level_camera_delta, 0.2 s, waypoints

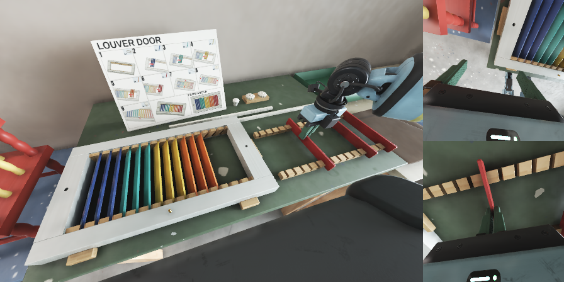R 331 373 334, 0 100 0, 96 0 28, 5. L -396 229 29, 0 100 0, 96 0 28, 110. Base. Camera 1257, 0 77 63, 100 0 0

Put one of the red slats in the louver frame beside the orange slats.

R500500500500500500495 L500500500 B500500500
